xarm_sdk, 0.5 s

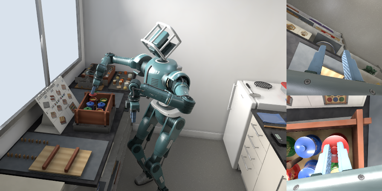R 449 -295 998, 30 -15 -94, -45 -89 0, 14. L 448 302 1087, 0 0 -100, 37 93 0, 34. Base. Camera 1108 1330 1838, -52 -73 -44, -83 55 6
right.set_servo_cartesian([449.2, -295.4, 997.6, 179.9, -19.6, -26.9])
right.set_gripper_position(106)
left.set_servo_cartesian([448.2, 302.3, 1086.8, -179.9, -0.1, 158.3])
left.set_gripper_position(266)
base.move(0.0, 0.0, 0.0)

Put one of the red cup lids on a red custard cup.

right.set_servo_cartesian([448.3, -296.1, 961.6, 180.3, -19.9, -27.0])
right.set_gripper_position(0)
left.set_servo_cartesian([448.3, 302.3, 1086.8, -179.9, -0.1, 158.3])
base.move(0.0, 0.2, 0.0)
